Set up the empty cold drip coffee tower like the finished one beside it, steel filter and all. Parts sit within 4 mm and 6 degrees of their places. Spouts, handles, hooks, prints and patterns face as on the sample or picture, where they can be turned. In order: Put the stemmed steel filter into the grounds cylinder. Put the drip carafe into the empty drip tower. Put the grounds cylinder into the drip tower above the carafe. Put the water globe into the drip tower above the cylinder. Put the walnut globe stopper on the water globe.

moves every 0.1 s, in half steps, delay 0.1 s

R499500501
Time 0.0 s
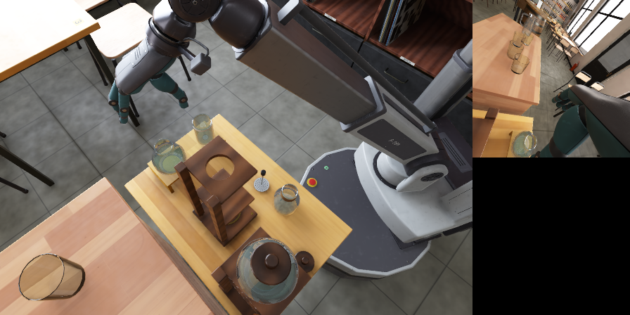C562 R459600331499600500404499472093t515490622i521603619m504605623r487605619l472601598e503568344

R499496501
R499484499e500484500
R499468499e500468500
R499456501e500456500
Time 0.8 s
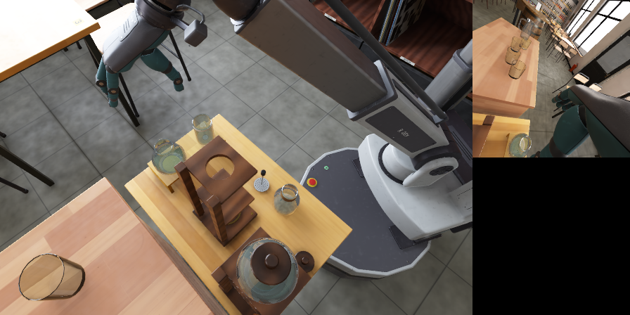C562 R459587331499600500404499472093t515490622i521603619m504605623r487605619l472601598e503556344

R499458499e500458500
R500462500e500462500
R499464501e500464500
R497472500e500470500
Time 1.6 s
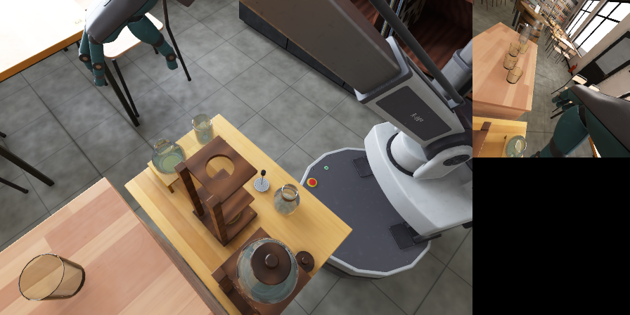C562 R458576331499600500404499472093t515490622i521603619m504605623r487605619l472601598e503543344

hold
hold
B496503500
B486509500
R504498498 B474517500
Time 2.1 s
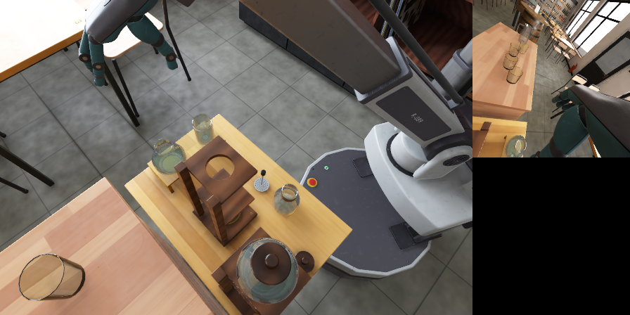C562 R459576331499600500404499472093t515490622i521603619m504605623r487605619l472601598e503543344

B463524500
B457529499
B453531499
B453531500
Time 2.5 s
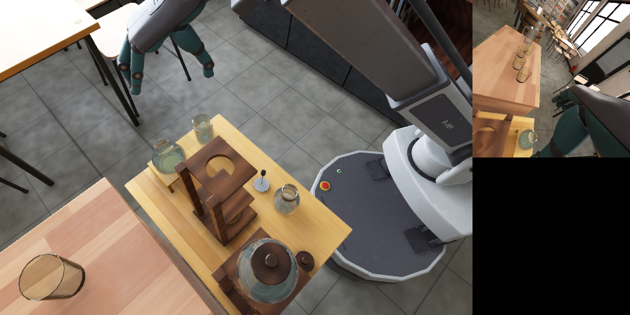C562 R476576326499600500404499472093t515490622i521603619m504605623r487605619l472602598e520543338

B457528500
B465523499
B475517499
B487509500
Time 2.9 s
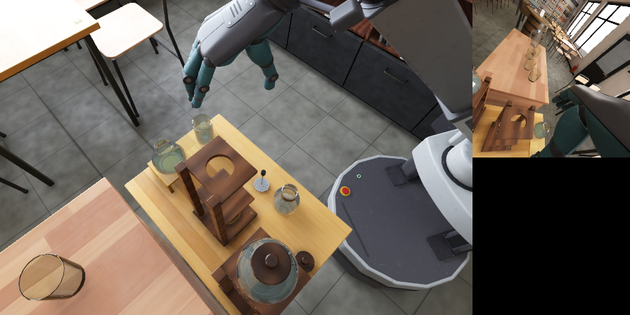C562 R500575319499600500404499473093t515490622i521603619m504605623r487605619l472602598e544543331

hold
hold
hold
hold
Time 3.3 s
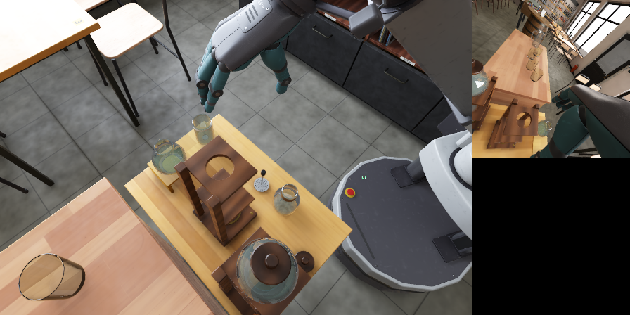C562 R501576318499600500404499472093t515490622i521603619m504605623r487605619l472602598e545543331

hold
hold
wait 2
Ri501500500r500493502l500498501
Ri502500500m501500500r500464501l501481507
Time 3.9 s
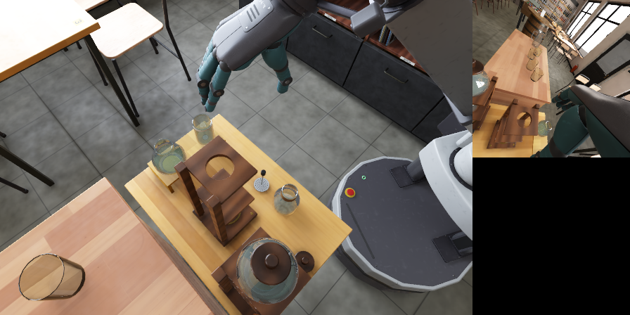C562 R501576318499600500404499472093t515490622i521603619m504605623r487605620l472601598e546543331

Ri502500500m502500500r501442485l504457503
Rm502500500r503440464l509440482
Rr504463462l509453467
Rr503485473
